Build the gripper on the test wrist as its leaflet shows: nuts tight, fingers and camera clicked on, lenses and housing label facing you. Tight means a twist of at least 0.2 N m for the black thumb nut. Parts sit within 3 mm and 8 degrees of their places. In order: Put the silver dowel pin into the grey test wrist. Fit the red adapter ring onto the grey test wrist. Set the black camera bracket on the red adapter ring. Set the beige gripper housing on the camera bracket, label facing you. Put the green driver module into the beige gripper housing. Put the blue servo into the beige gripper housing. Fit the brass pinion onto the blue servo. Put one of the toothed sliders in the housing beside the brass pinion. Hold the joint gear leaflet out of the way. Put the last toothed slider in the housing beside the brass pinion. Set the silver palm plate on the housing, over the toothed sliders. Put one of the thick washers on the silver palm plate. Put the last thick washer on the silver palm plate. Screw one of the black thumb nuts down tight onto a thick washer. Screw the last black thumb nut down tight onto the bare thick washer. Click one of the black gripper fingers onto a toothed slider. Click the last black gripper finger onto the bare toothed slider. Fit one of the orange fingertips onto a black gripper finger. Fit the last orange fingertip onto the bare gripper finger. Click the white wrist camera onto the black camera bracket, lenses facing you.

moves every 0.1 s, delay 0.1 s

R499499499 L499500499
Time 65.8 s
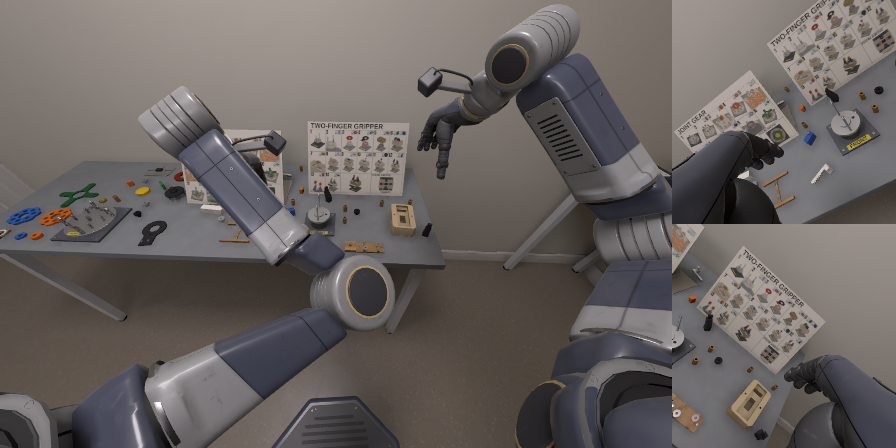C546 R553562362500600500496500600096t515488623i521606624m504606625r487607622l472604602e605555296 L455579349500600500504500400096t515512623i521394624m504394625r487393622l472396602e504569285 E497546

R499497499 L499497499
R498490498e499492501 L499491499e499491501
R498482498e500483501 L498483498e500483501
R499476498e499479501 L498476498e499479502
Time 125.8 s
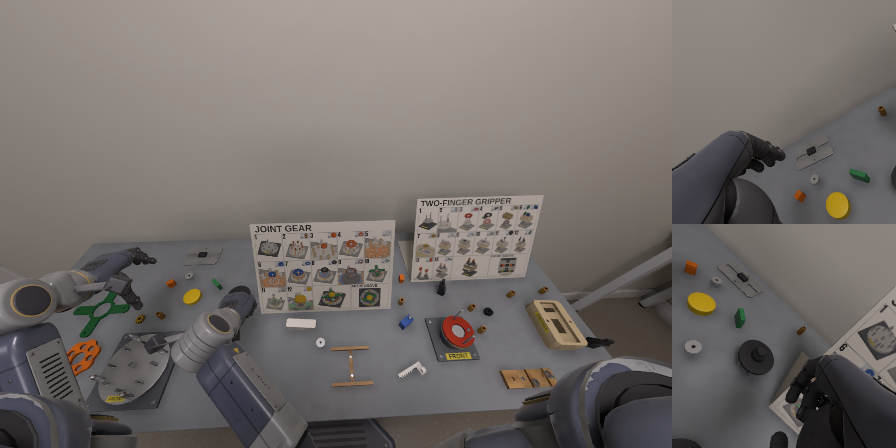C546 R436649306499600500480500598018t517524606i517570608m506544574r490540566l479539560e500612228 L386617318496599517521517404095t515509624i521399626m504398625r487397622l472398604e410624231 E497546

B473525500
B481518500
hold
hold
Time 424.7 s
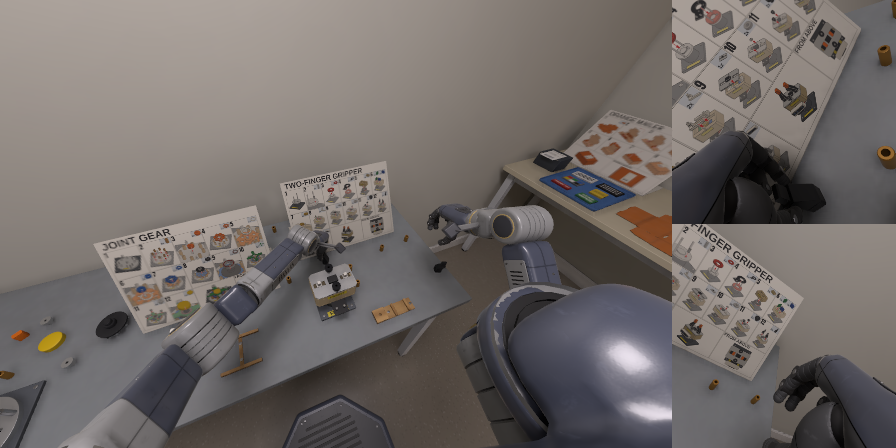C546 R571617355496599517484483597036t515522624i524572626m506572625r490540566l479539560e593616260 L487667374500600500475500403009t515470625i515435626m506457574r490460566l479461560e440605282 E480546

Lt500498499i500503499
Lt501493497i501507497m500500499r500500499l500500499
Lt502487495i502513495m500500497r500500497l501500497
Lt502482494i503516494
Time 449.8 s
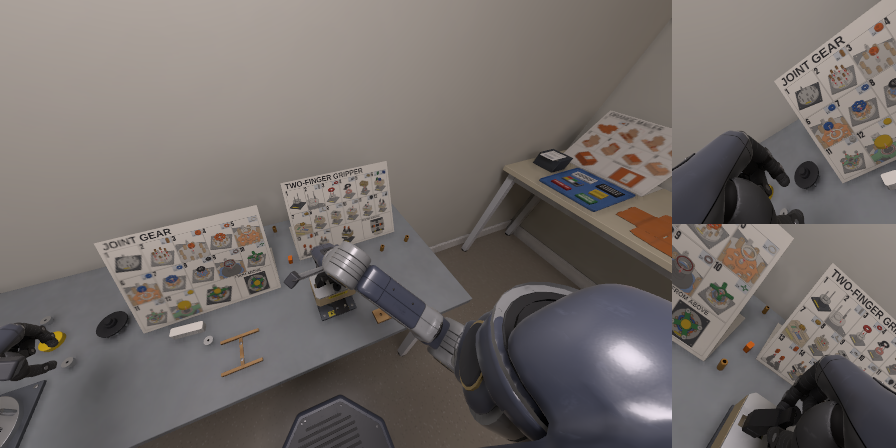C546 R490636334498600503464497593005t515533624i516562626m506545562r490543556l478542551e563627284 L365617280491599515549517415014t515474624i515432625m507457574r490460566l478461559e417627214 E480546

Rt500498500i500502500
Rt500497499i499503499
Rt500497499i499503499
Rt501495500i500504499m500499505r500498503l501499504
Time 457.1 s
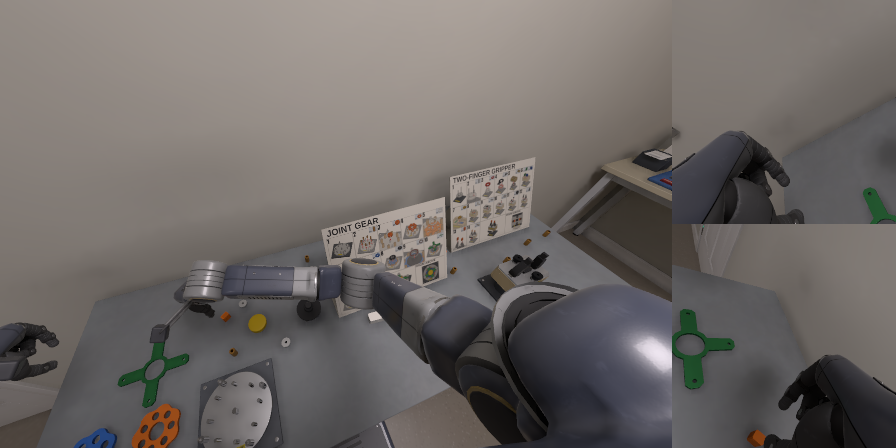C546 R413644312500600500409500542016t515525624i515568625m507543573r490540566l479540559e514605310 L365617280491599515549517415014t515474624i515432625m507457574r490460566l478461559e417628214 E480546

hold
hold
R502507504
R501516510
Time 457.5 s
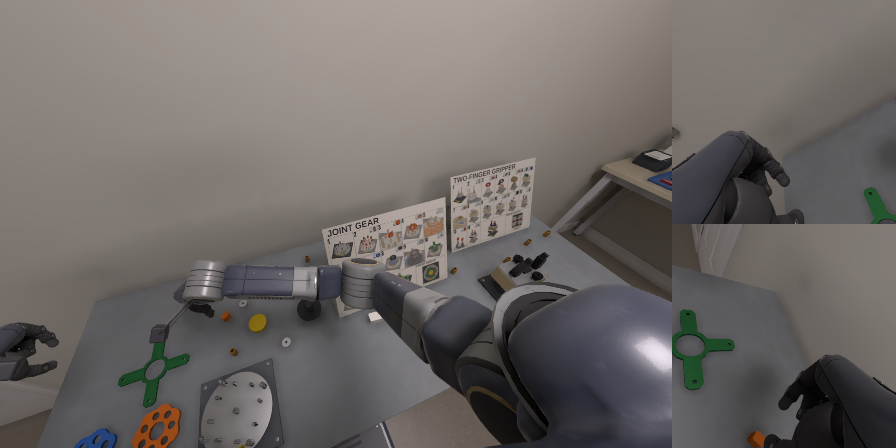C546 R413644312500600500409500542016t515525624i515568625m507543573r490540566l479540559e514604310 L365617280491599515549517415014t515474624i515432625m507457574r490460566l478461559e417628214 E480546

R500525516
R500531520
R501532516500501501500
R502530510
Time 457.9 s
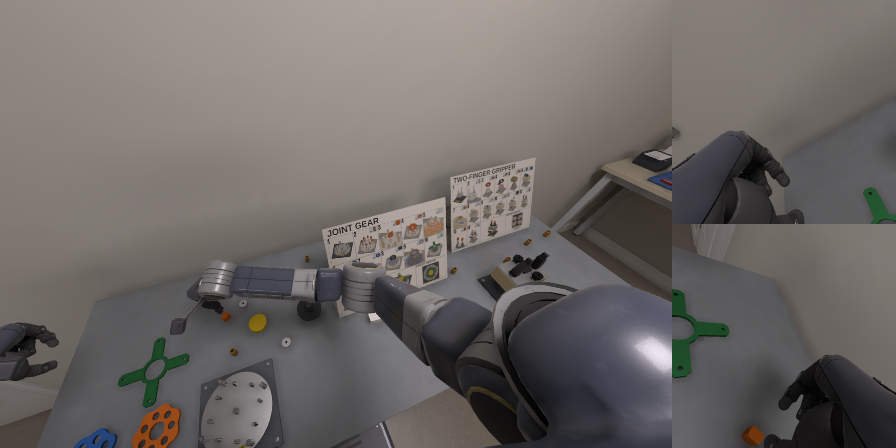C546 R413656320500600499410501543016t515525624i515568625m507543573r490540566l479540559e515606309 L365617280492599515549517415014t515474624i515432625m507457574r490460566l478461559e417628214 E480546

R501524505
R501517501
R501509499501500500500
hold
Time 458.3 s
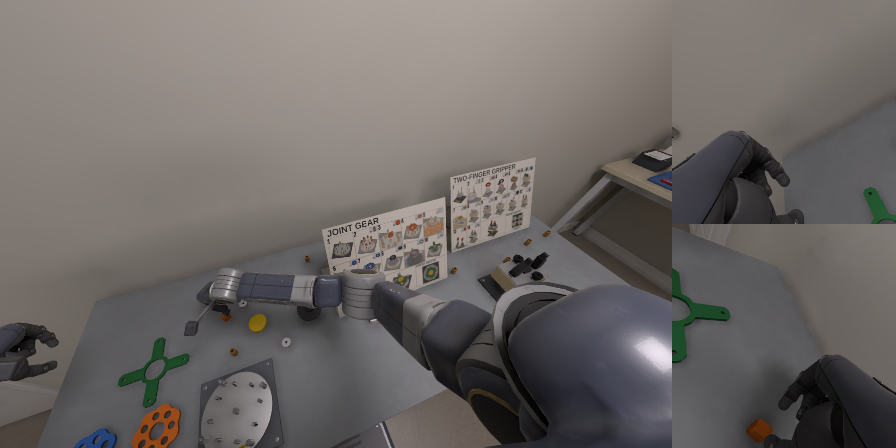C546 R413666322500600499410500543016t515525624i515568625m507543573r490540566l479540559e515609306 L365617280491599515549517415014t515474624i515432625m507457574r490460566l478461559e417628214 E480546

hold
hold
R502499500
hold
R502502499500503500500
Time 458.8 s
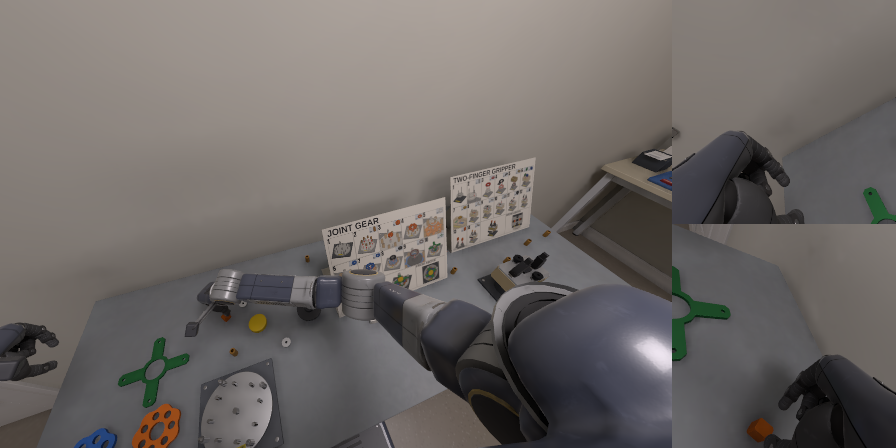C546 R413666322500600500410500543016t515525624i515568625m507543573r490540566l479540559e515609306 L365617280492599515549517415014t515474624i515432625m507457574r490460566l478461559e417628214 E480546

R502504498500505500500
R503505498500506501500
R503505498500507501500e499501498
R502508499500506500500
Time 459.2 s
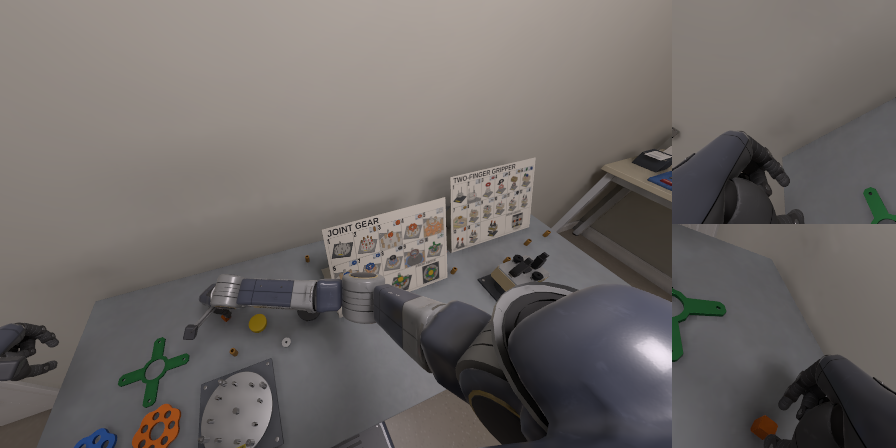C546 R413668321499600500413500550016t515525624i515568625m507543573r490540566l479540559e515610305 L365617280492599515549517415014t515474624i515432625m507457574r490460566l478461559e417628214 E480546

R502510499500504500500
R502511499500502500500
R502509499
R501505499
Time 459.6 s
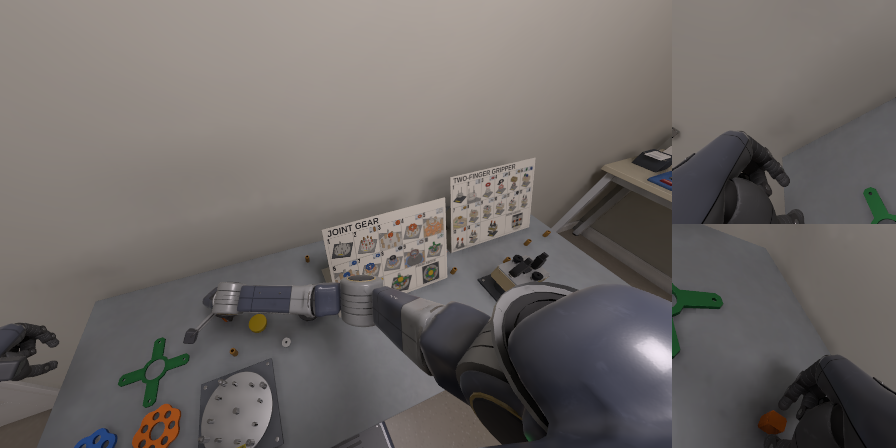C546 R413673321500600500416500554016t515525624i515568625m507543573r490540566l479540559e514611304 L365617280492599515549517415014t515474624i515432625m507457574r490460566l478461559e417628214 E480546

hold
hold
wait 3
R501498500
hold
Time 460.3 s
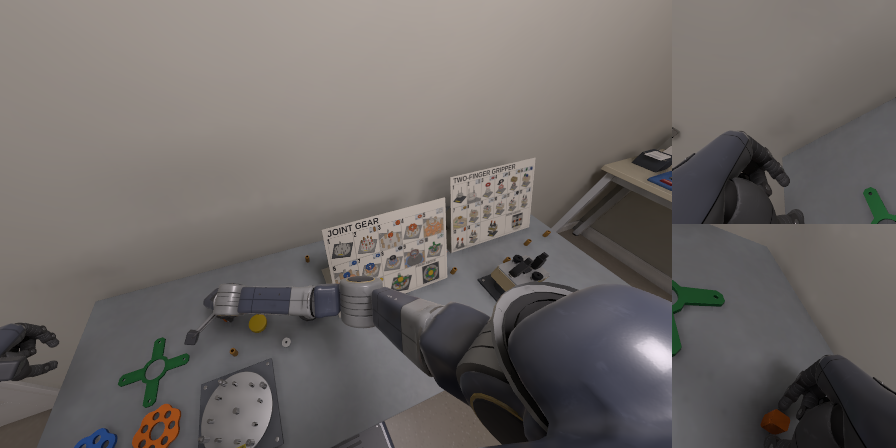C546 R413674321500600500416500554016t515525624i515568625m507543573r490540566l479540559e514611303 L365617280492599515549517415014t515474624i515432625m507457574r490460566l478461559e417628214 E480546

R501499500
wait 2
Rt500505500i500497500
Ri500496500
Rt500505500i500496500
Rt500505500i500496500
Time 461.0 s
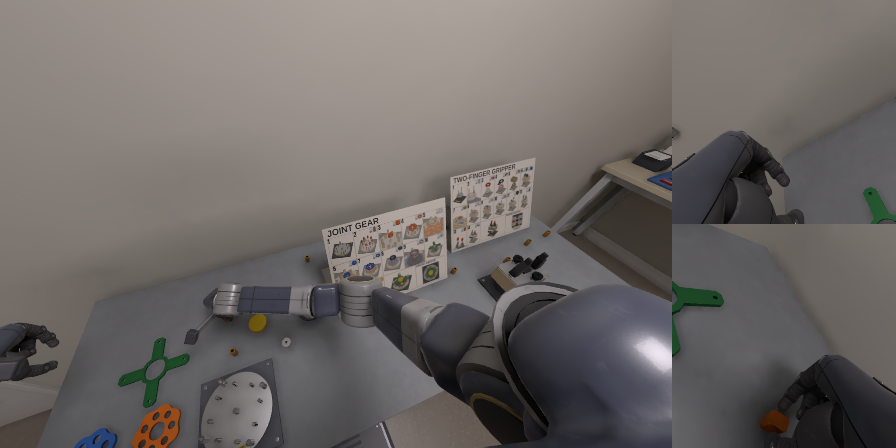C546 R413674321500600500416500554011t515528624i515566625m507543573r490540566l479540559e514611303 L365617280492599515549517415014t515474624i515432625m507457574r490460566l478461559e417628214 E480546

Rt500504500i500496500
Rt500504500i500496500
Rt500505500i500496500
Rt500500499
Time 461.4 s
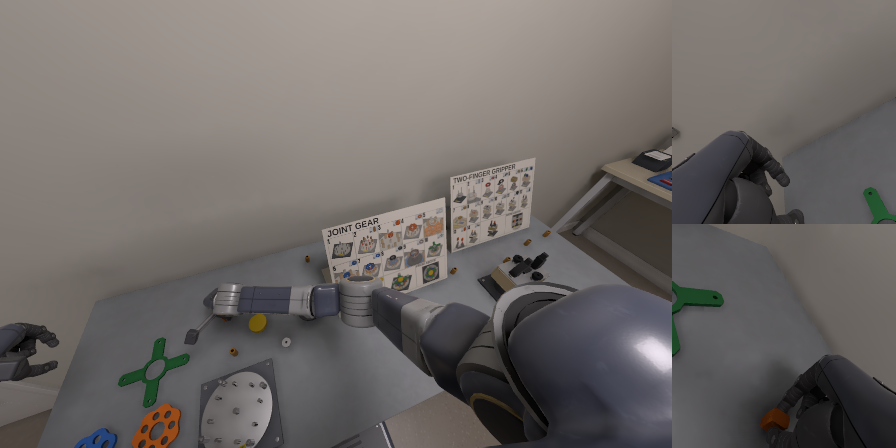C546 R413674321500600500416500554005t515533625i515562625m507543574r490540566l479540559e514611303 L365617280492599515549517415014t515474624i515432625m507457574r490460566l478461559e417628214 E480546

Rt501505498i501495498
Rt501510496i502490496m500500497r500500497l500500498
Rt501515495i502487495
Ri502488496m500500497r500500497l500500497
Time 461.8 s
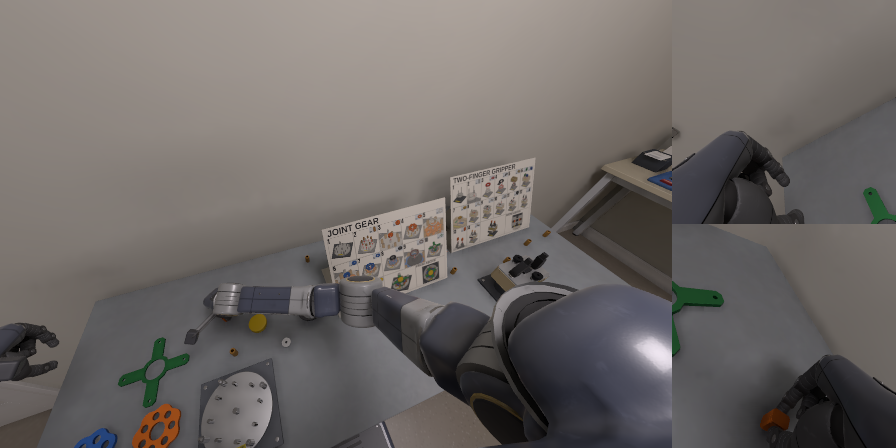C546 R413674321500600500416500554003t515534624i516560625m507544573r490540565l479540559e514611303 L365617280492599515549517415014t515474624i515432625m507457574r490460566l478461559e417628214 E480546

Rm500500497r500500497
Rm500500497r500500497l501501498
Rt502513496m500500497r500500497l501501498
R501498499
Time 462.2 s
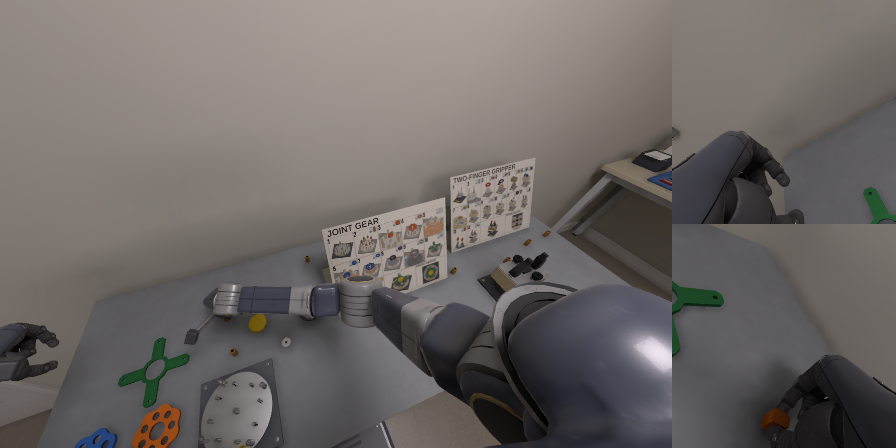C546 R413674321500600500416500554002t515535624i516559625m507544569r490540561l479540556e514611303 L365617280492599515549517415014t515474624i515432625m507457574r490460566l478461559e417628214 E480546

R501492499m500500497r500501497l500500498
R502484500
R502472500m500500497l500500498
R504462499500501500500
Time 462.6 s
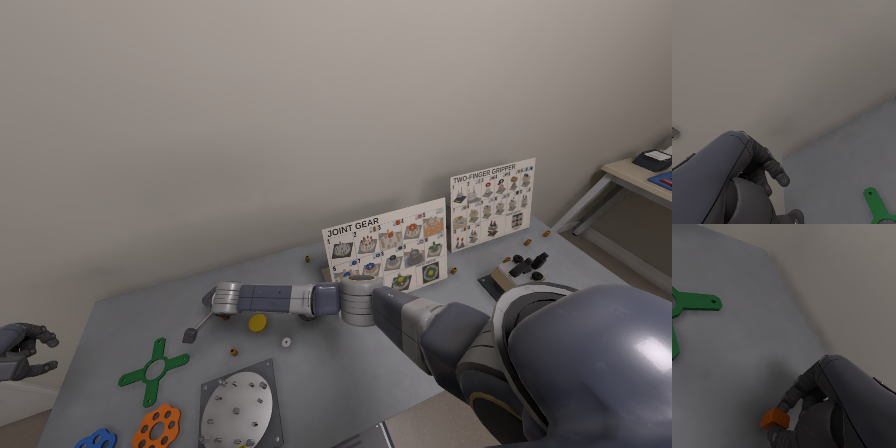C546 R413671321500600500416500554002t515535624i516560625m507544566r490541558l479540553e515611304 L365617280492599515549517415014t515474624i515432625m507457574r490460566l478461559e417628214 E480546

R512456501500503500500m500501498r499501499l500501498e509494512
R523456502500506500500e516498512
R536467503499509500500e526506507
R547479504499512500500r500501499e533514501
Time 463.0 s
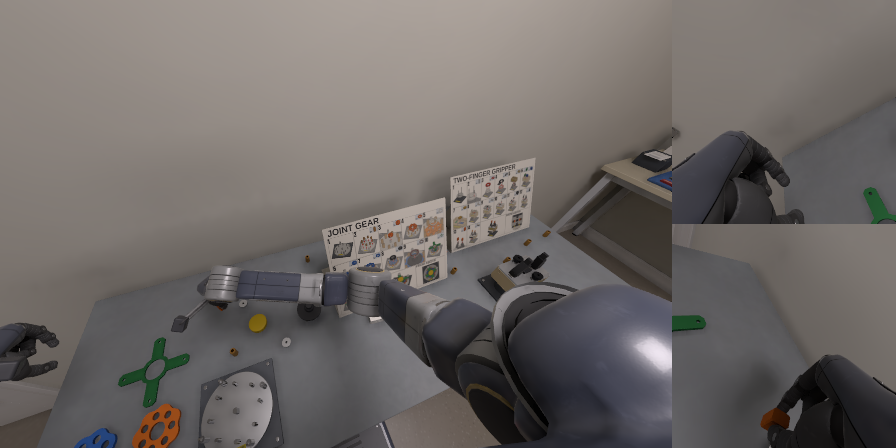C546 R418653322499600500419499558002t515535624i516560625m507545563r490541557l478541551e520609308 L365617280492599515549517415014t515474624i515432625m507457574r490460566l478461559e418628214 E480546

R553487505499513501500e537518494
R554492505499514501500e538519489
R554494505500514500500
R554494504500514500500
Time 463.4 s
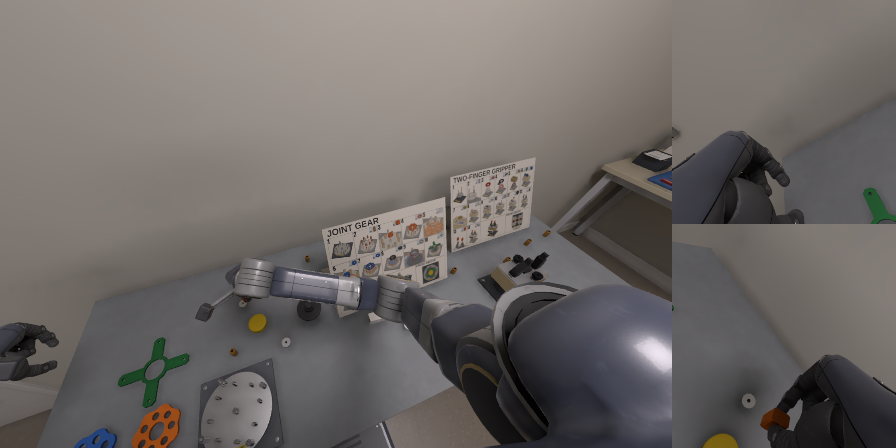C546 R440645324497600499432498573002t515535624i516560625m507545563r490542556l478541551e536617306 L365617280492599515549517415014t515474624i515432625m507457574r490460566l478461559e417628214 E480546

R554493504499514500500
R555493505499514500500e530515473
R555494505499514500500e528514470
R555494505499514500500
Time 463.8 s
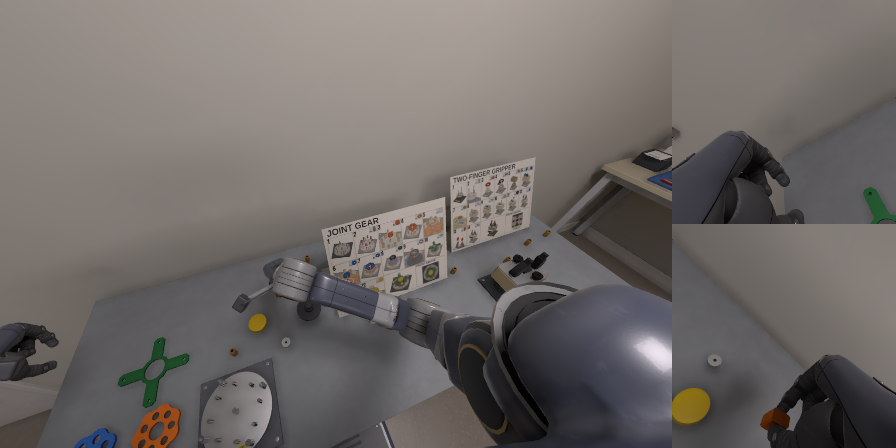C546 R463642326495600500449498586002t515535624i516560625m507545563r490542556l478541551e550625295 L365617280492599515549517415014t515474624i515432625m507457574r490460566l478461559e417628214 E480546

R554494505499514500500
R554494505499514500500
R554494504500514500500e500511448
R554494504500514500500e479510439
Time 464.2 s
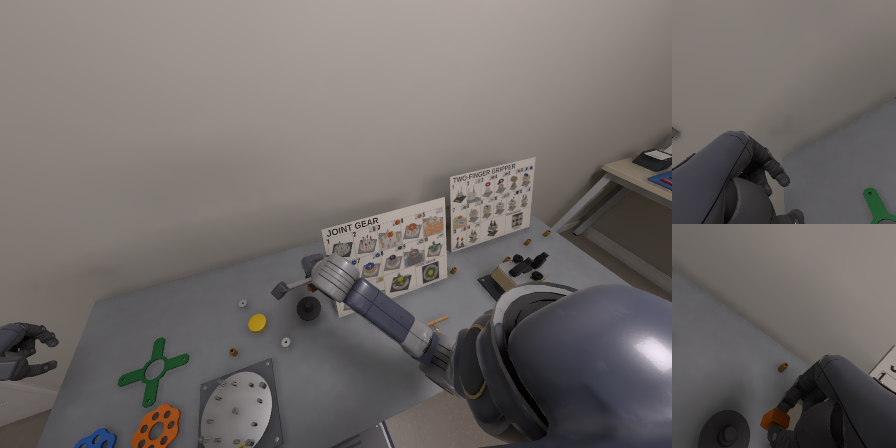C546 R486639329494600499468498595002t515535624i516560625m507545563r490542556l478541551e557631275 L365617280492599515549517415014t515474624i515432625m507457574r490460566l478461559e417627214 E480546

R554493505499514500500e456505436
R554494505499514500500e453498450
R554494504500514500500e466496471
R555495504500514500500e482498488
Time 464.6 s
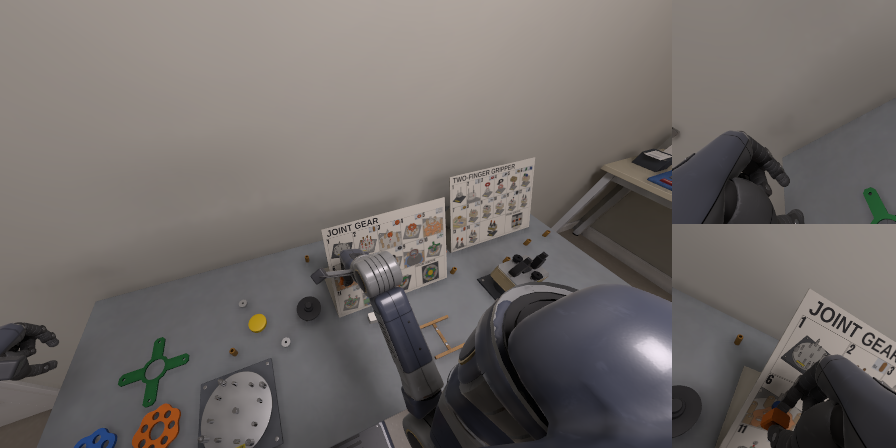C546 R510636332492600500489499599002t515535624i516560625m507545563r490542556l478541551e542634250 L365617280491599515549517415014t515474624i515432625m507457574r490460566l478461559e417628214 E480546

R555494505500514500500e493500501
R555494505500514500500e500501508
R554493505500514500500e507502512
R553493505500514500500e514502515
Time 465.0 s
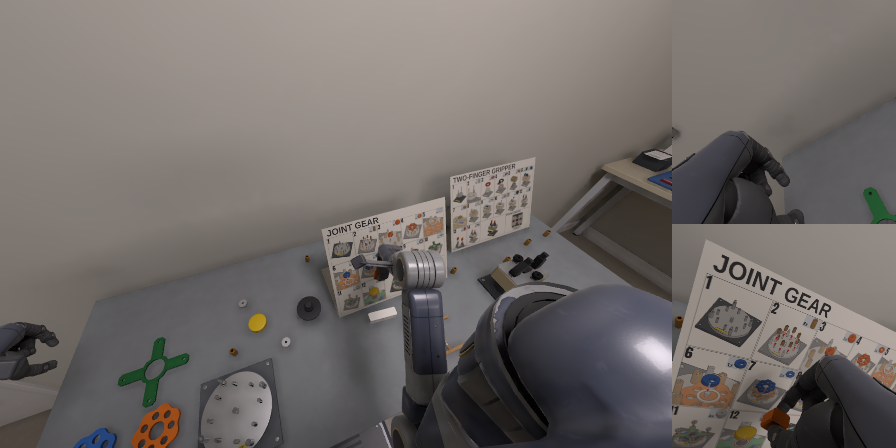C546 R533633334491600502510499599002t515535624i516560625m507545563r490542556l478541551e538633248 L365617280492599515549517415014t515474624i515432625m507457574r490460566l478461559e417627214 E480546

R554493504500514501500
R554493504500514501500
R554493505501514500500
R553493505501514500500
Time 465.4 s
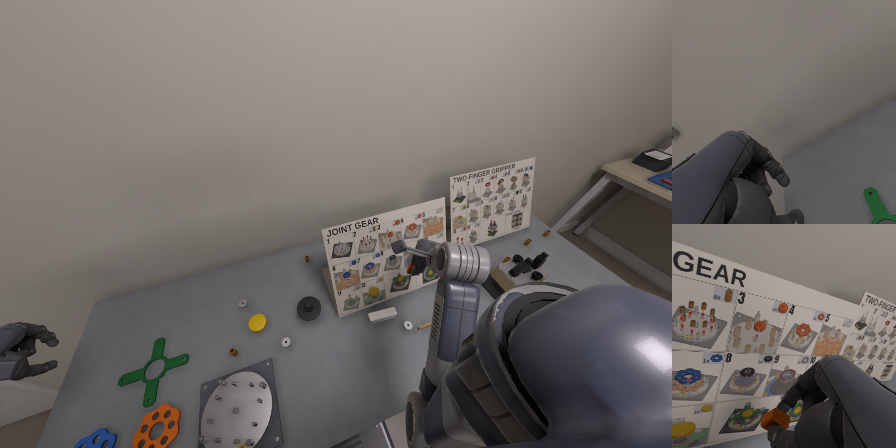C546 R557630336491599504531499595002t515535624i516560625m507545563r490542556l478541551e546634255 L365617280491599515549517415014t515474624i515432625m507457574r490460566l478461559e417628214 E480546

R553493504501514501500t503513496r500501499
R553493504501514501500
R553493504500513500500e532493510
R553493505500514500500e533492509
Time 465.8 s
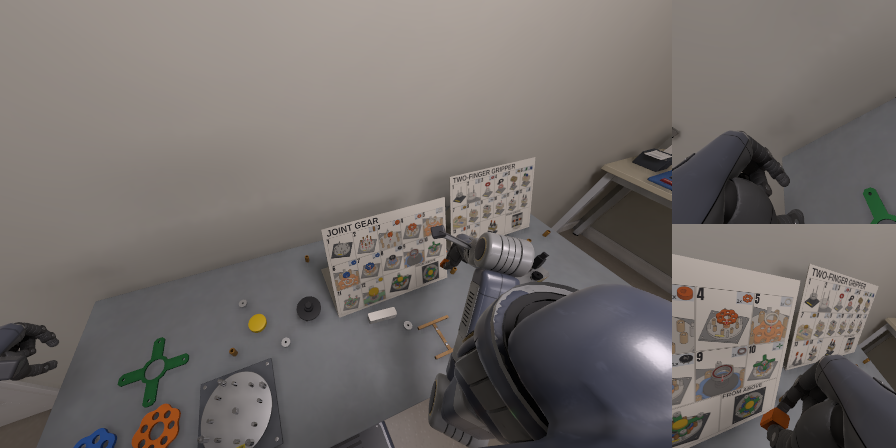C546 R580627338491599507551499586002t516535624i516560625m507545563r490543556l478541551e558633261 L364617280491599515549517415014t515474624i515432625m507457574r490460566l478461559e417628214 E480546

R553493505501514500500e530491509
R552493504501514500500
R552492504501514500500
R552492504501514501500
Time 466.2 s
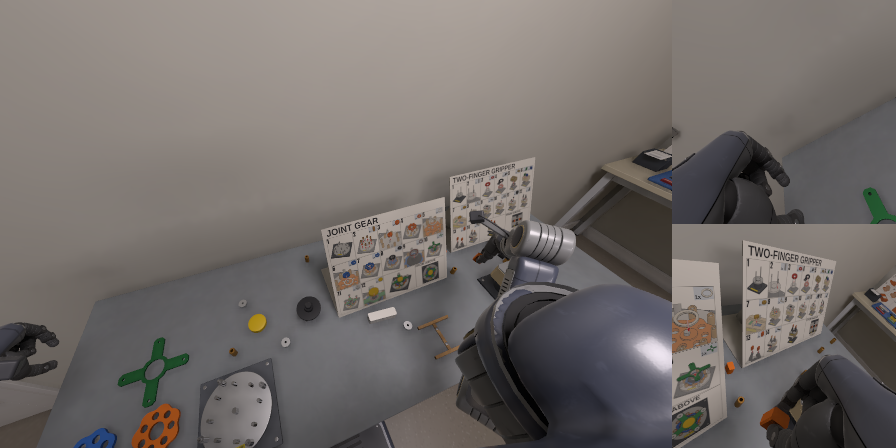C546 R603624341492599509568499573002t516535624i516560625m507545563r490543556l478541551e572629265 L364617280491599515549517415014t515474624i515432625m507457574r490460566l478461559e416628214 E480546

R553493504501514501500
R552493504501514500500e525485508
R552492505501514500500e525483508
R552492504501514500500e524482510
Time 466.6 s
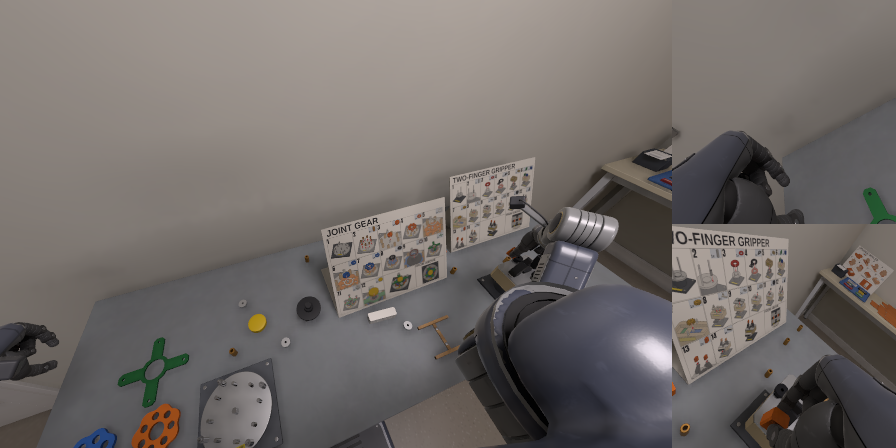C546 R627621343492599512582500557002t516535624i516560625m507545563r490543556l478541551e583622270 L364617280491599515549517415014t515474624i515432625m507457574r490460566l478461559e416628214 E480546

R551493504501513500500e522482511
R548494504501513500500e519481511
R538499503501510499500
R526505502501507499500t501512496
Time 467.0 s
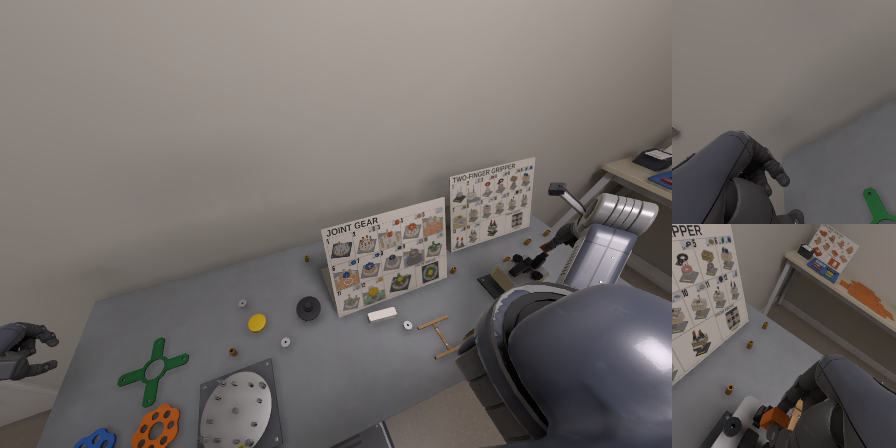C546 R649618345493599514592501539002t516535624i516560625m507545563r490543556l478541551e594614274 L364617280491599515549517415014t515474624i515432625m507457574r490460566l478461559e416628214 E480546

R514509500500504499500
R505509499500502499500
R500506499
hold
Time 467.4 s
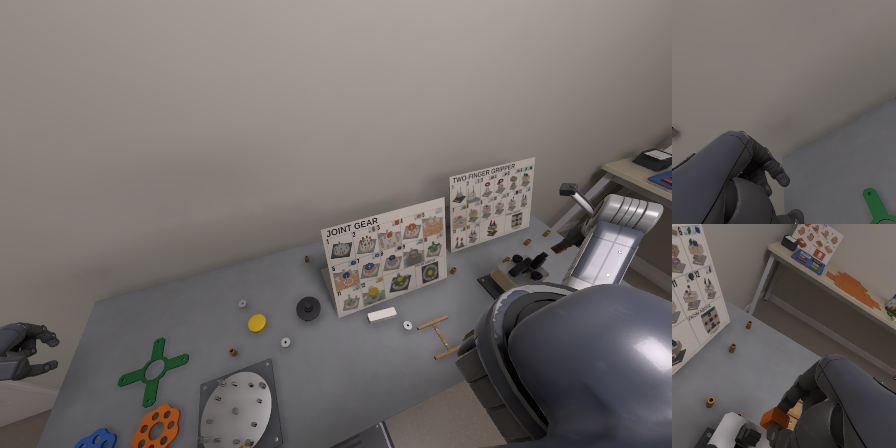C546 R657622346495599515594500533002t516535624i516560625m507545563r490543556l478541551e595612276 L364617280491599515549517415014t515474624i515432625m507457574r490460566l478461559e416628214 E480546

hold
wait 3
R499499498
hold
hold
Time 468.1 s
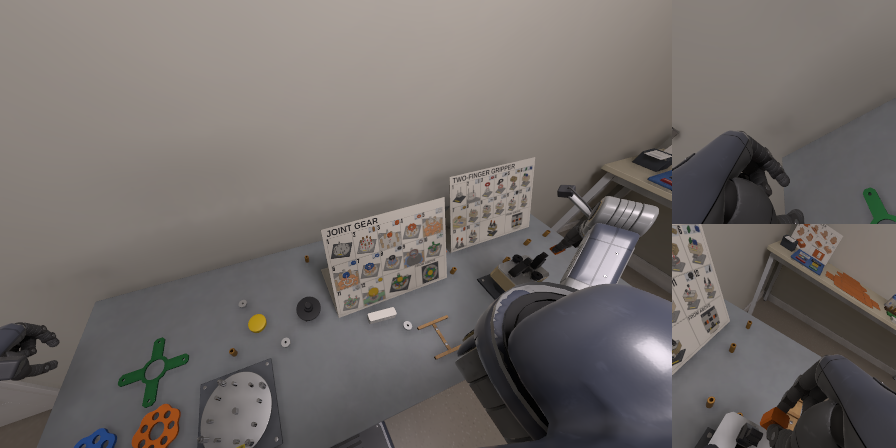C546 R657622346495599515594500533002t516535624i516560625m507545563r490543556l478541551e594613276 L364617280491599515549517415014t515474624i515432625m507457574r490460566l478461559e416628214 E480546

hold
R497501499501499499500
R495503499501499497500
R494504499501499496500t500512496
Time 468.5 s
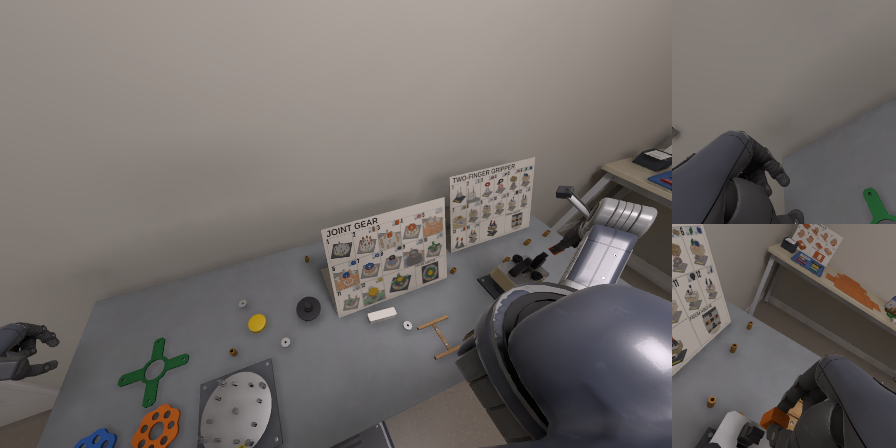C546 R656623346496599516594498533002t516535624i516560625m507545563r490543556l478541551e594613275 L364617280491599515549517415014t515474624i515432625m507457574r490460566l478461559e416628214 E480546

R494503499501498497500
R495503499501498497500
R496503499
R498503499500500499500
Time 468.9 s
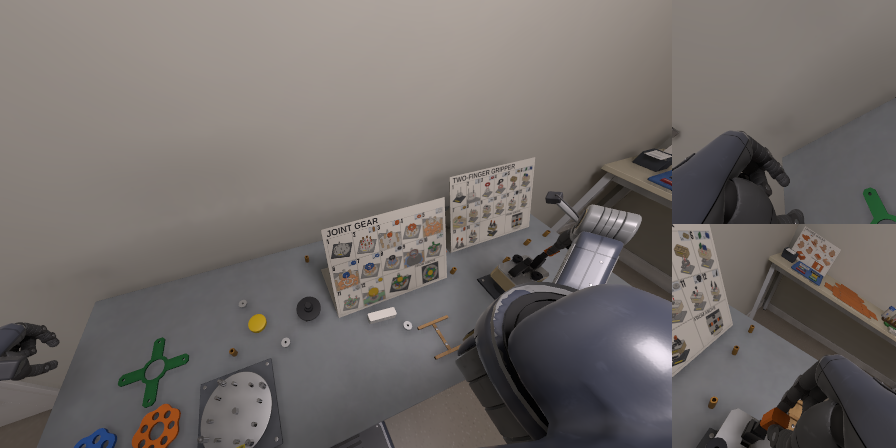C546 R654625346501599517593493536002t516535624i516560625m507545563r490543556l478541551e591617273 L364617280491599515549517415014t515474624i515432625m507457574r490460566l478461559e417628214 E480546

R499502499500500499500
hold
R500500500
R499500500
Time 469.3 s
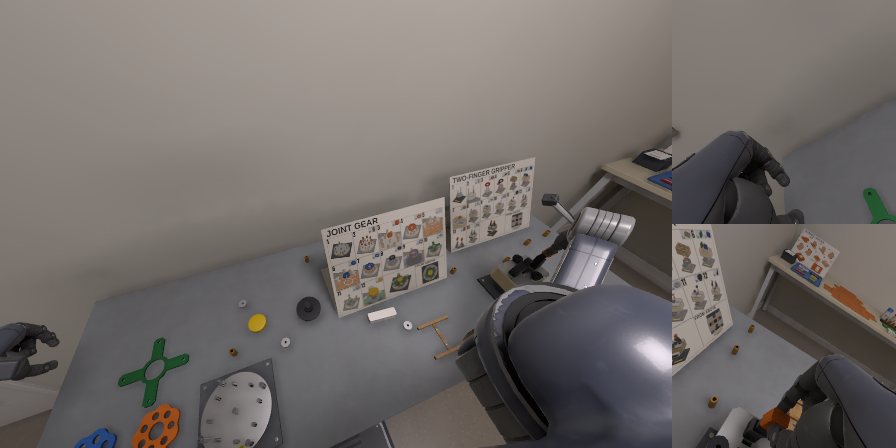C546 R654626346502599517593492536002t516535624i516560625m507545563r490543556l478541551e589618273 L364617280491599515549517415014t515474624i515432625m507457574r490460566l478461559e416628214 E480546

R499500501
R499499502497500499500
R499499502493500497500
R499500501492500497500
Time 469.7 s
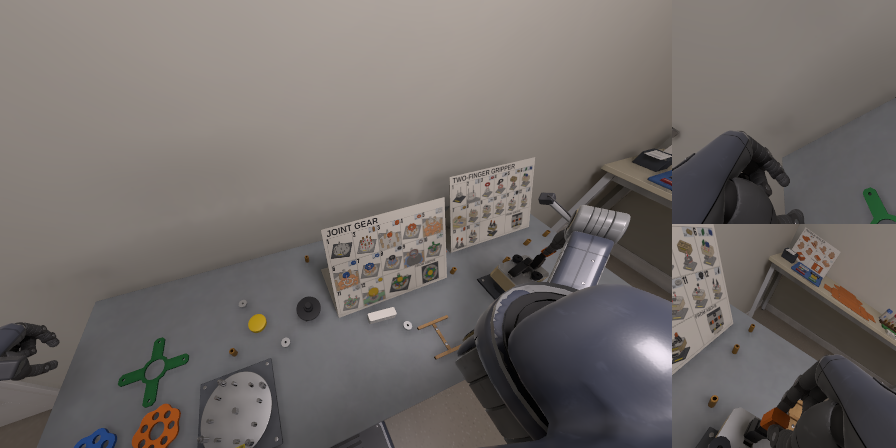C546 R654626347503599514593492536002t516535624i516560625m507545563r490543556l478541551e590617274 L364617280491599515549517415014t515474624i515432625m507457574r490460566l478461559e416628214 E480546

R499501501492500497500
R499500500494500498500
R499500500497500499500
R500501499
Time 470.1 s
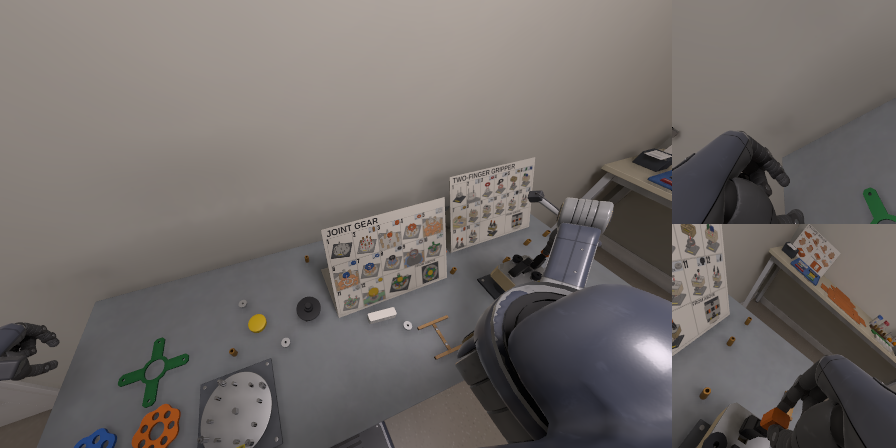C546 R653626347507600503593492537002t516535624i516560625m507545563r490543556l478541551e591615276 L364617280491599515549517415014t515474624i515432625m507457574r490460566l478461559e417628214 E480546

R500501498499500500500
hold
hold
R499504499
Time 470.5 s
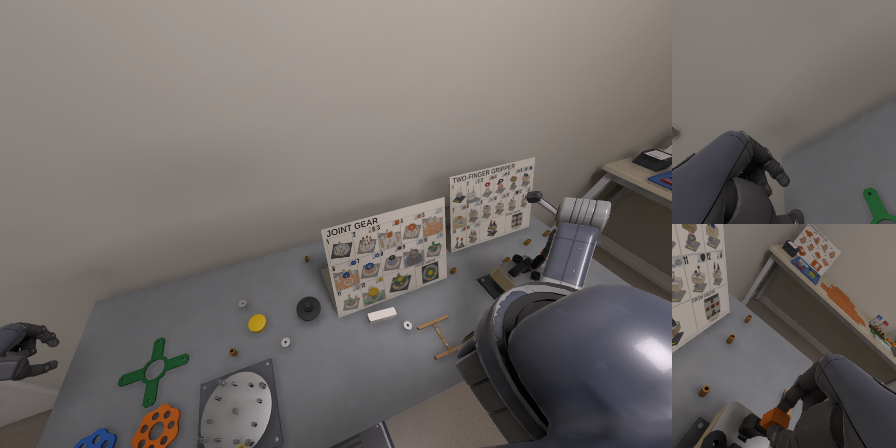C546 R653627347507600502593493537002t516535624i516560625m507545563r490543556l478541551e591615276 L364617280491599515549517415014t515474624i515432625m507457574r490460566l478461559e416628214 E480546

R499510499
R500510499
R500506499
R500503499
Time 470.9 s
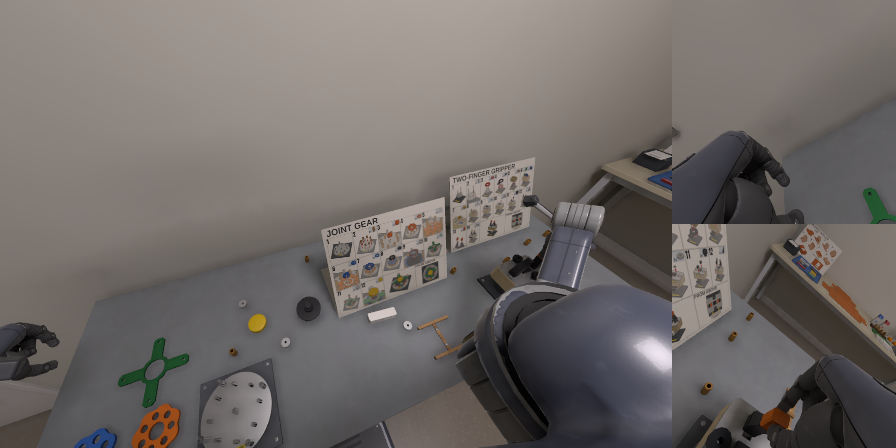C546 R653630347507600502593493537002t516535624i516560625m507545563r490543556l478541551e590616276 L364617280491599515549517415014t515474624i515432625m507457574r490460566l478461559e417628214 E480546

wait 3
Rt501506498i501493498
Rt500501500i500499500
Rt500499500i500502500
Rt500498500i500503500
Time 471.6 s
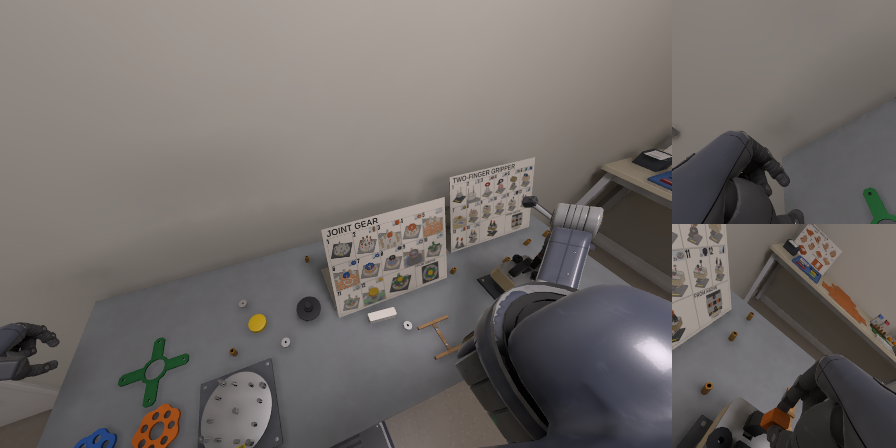C546 R654631347507600502593493537004t515534624i516560625m507545563r490543556l478541551e590616276 L364617280491599515549517415014t515474624i515432625m507457574r490460566l478461559e417628214 E480546

Rt500498500
hold
hold
Rt500498500m500500502r500499502l500499501
Ri499501500m500501504r500497503l500498505
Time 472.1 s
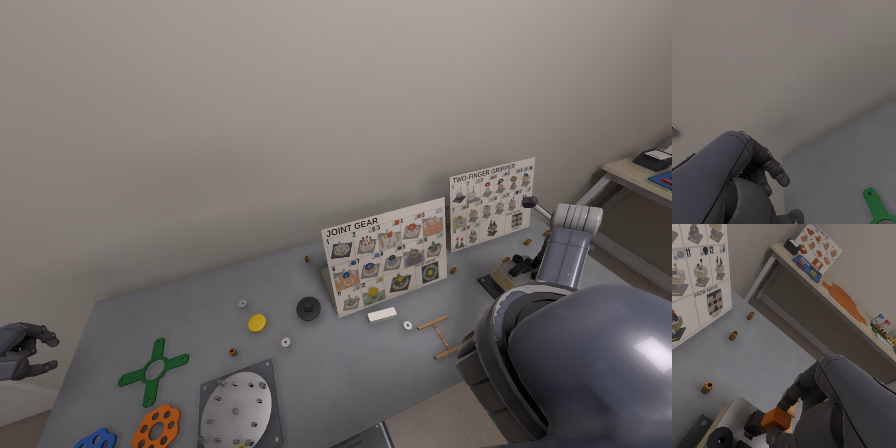C546 R653631347507600502593493537007t515532624i516563625m507545563r490543556l478541551e590617276 L364617280491599515549517415014t515474624i515432625m507457574r490460566l478461559e416628214 E480546

Rt500498500m499500505r500498506l501498505
Rt500498500i499501500m499499507r500499504l501498504
Rl501500504
Rm500499504r500500502
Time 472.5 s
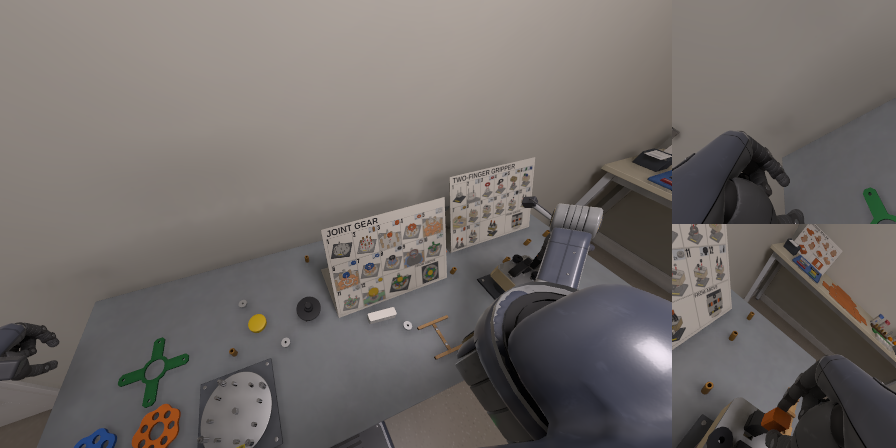C546 R653631347507600502593493537010t515529624i515564625m506544570r490540561l479539556e590617276 L364617280491599515549517415014t515474624i515432625m507457574r490460566l478461559e416628214 E480546

R499496499t500493500i500507500m500500503r500500502l500500503e504498498
R499489499r500500502
R496485502500496500500m500500502r500500502l500500501
R488488508500490500500r500500502
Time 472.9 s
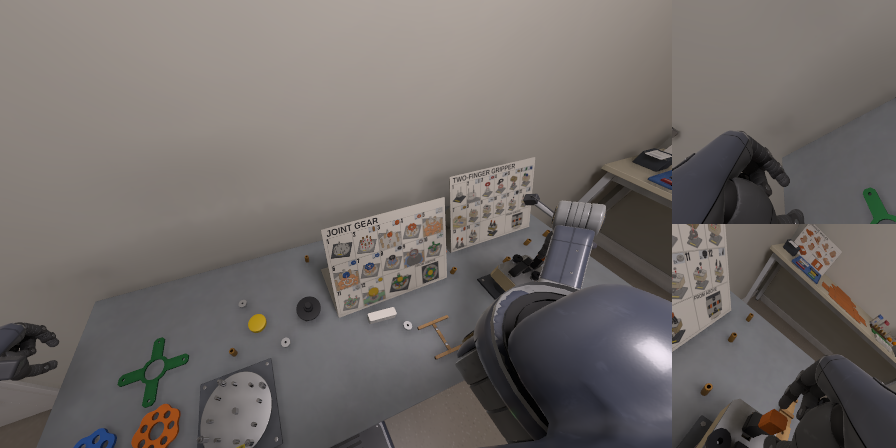C546 R653628348507600502592493537019t515523624i515570625m506544574r490540563l479539559e591616275 L364617280491599515549517415014t515474624i515432625m507457574r490460566l478461559e416628214 E480546

R479498515500483501500r500500502
R471510521499477501500
R468518524499474501500
R467520525499473502500
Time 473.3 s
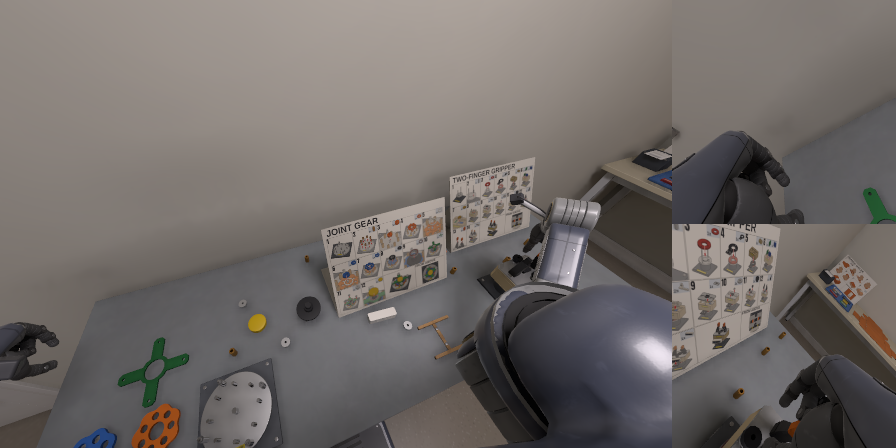C546 R643629356505600503578494562020t515522624i515571625m506543574r490540566l479539559e590616276 L364617280491599515549517415014t515474624i515432625m507457574r490460566l478461559e416628214 E480546

R467520524499473502500
R468519524500473501500e498501500
R467520525500473501500e500499503
R468520525499473501500e501498507
